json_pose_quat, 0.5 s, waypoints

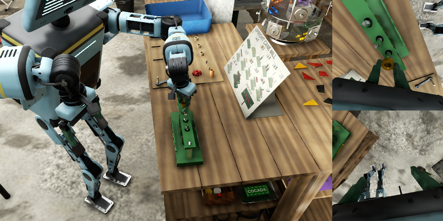R 408 -303 390, 0 0 -100, 0 -100 0, 110. L 537 118 191, 4 18 -98, -98 21 -1, 29. Base. Camera 901 -670 1012, -35 61 -71, 88 47 -4
{"right": {"position": [0.408, -0.303, 0.390], "rotation": [0.000, 1.000, 0.000, 0.000], "gripper": 0.110}, "left": {"position": [0.537, 0.118, 0.191], "rotation": [0.072, -0.626, 0.775, 0.055], "gripper": 0.029}, "base": [0.000, 0.000, 0.000]}

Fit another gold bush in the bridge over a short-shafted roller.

{"left": {"position": [0.536, 0.120, 0.168], "gripper": 0.000}}
